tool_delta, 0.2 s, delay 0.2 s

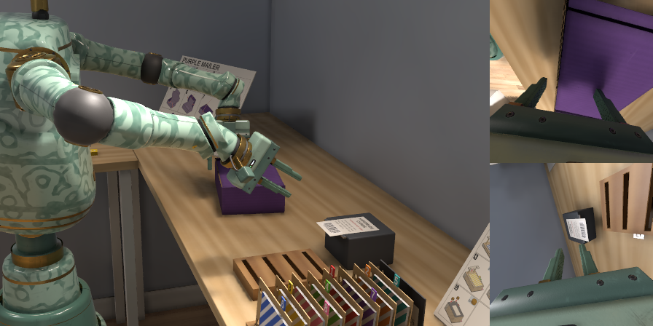R 95 459 1265, 80 55 24, -53 83 -16, 30. L -40 558 1677, 1 94 -35, 100 2 9, 90. Base. Camera 647, 0 31 95, 100 -1 0

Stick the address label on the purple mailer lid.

R499527545511500499500 L501517465497500500452 B500500500
